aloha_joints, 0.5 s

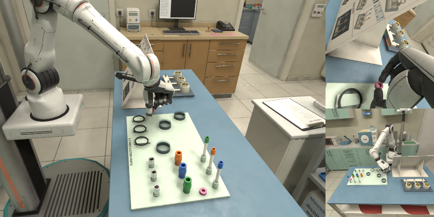R joints 31 18 105 20 77 -134, 545 -141 32, 0 0 -100, 49 87 0, 7, tips 24 46 154, 25 86 156, 9 63 94, -14 59 84, -31 58 76. Torso joints 450. Base. Camera 440 -939 541, 15 84 -52, 99 -16 4
[0.549, 0.315, 1.830, 0.343, 1.346, -2.346, 0.05, 0.024, 0.046, 0.154, 0.025, 0.086, 0.156, 0.009, 0.063, 0.094, -0.014, 0.059, 0.084, -0.031, 0.058, 0.076, 0.450, 0.000, 0.000, 0.000]

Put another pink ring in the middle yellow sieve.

[0.506, 0.293, 1.813, 0.358, 1.309, -2.223, 0.03, 0.025, 0.048, 0.153, 0.025, 0.084, 0.155, 0.009, 0.063, 0.094, -0.014, 0.059, 0.084, -0.030, 0.057, 0.076, 0.450, 0.000, 0.000, 0.000]
